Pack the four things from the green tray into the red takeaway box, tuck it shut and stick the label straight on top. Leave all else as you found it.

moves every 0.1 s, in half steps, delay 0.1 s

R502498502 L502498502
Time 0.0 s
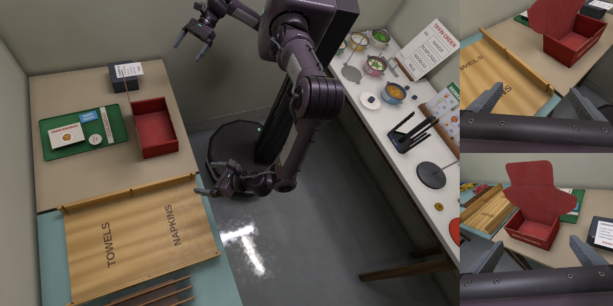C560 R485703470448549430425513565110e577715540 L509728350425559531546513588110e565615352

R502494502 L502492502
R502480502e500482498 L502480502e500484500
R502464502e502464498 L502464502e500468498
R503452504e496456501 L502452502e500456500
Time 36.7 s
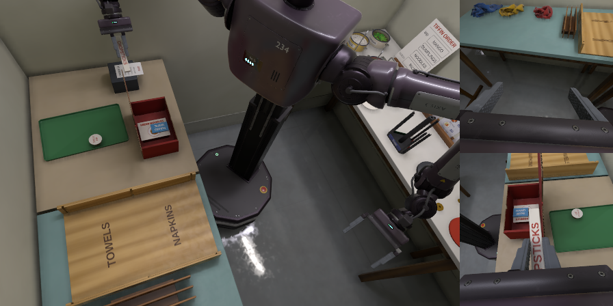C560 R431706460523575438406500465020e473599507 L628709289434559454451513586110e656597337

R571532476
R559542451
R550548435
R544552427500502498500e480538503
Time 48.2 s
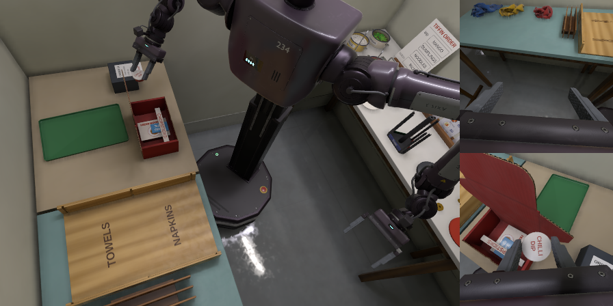C560 R443715443459574447421500561049e476590505 L628709289434559454451512586110e656596337

R515562424500524500500e394612460
R517562424500524500500e389622434
R517562424500524500500
R517562424500524500500
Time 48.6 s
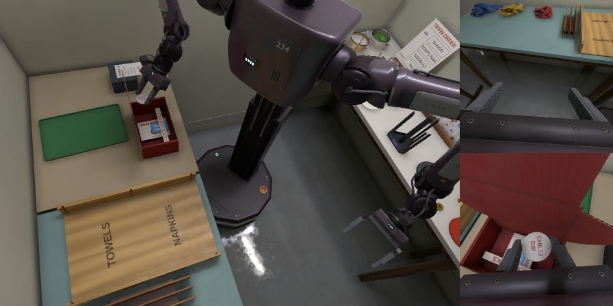C560 R447729426451574455433501575049e455615497 L628709289434559454451512586110e656596337

R518558430500524500500
R513534457
R506510487502504500500
hold
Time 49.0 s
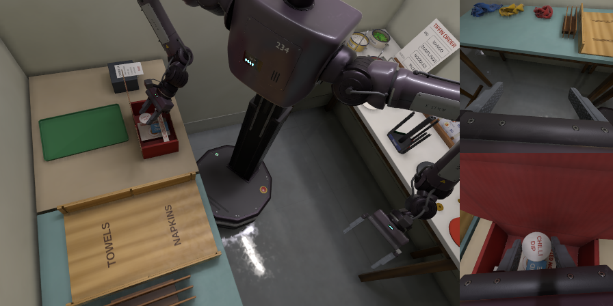C560 R450739413445575462444500583049e445638481 L628710288434559454451512586110e656596337

R501498504
R501498504498500500500
hold
R496514501
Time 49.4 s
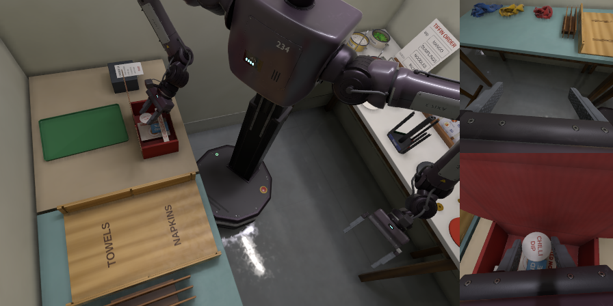C560 R450739414445575462444500583049e445638481 L628709289434559454451512586110e657597337

R489536498500498502500
R486552498500494502500
R484556499498494500500
R488552500
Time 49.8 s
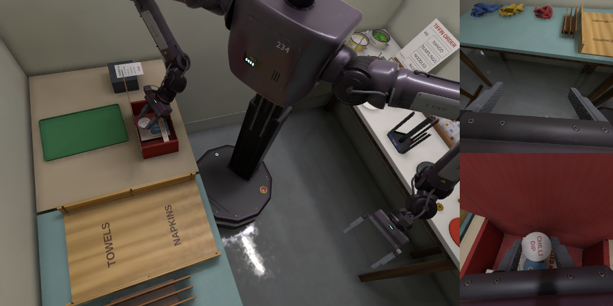C560 R448747413445574461442500581049e444642478 L628710288434559454451512586110e657597337

R496546501500498500500
R500532502500500500516
R501516504500500500500
hold
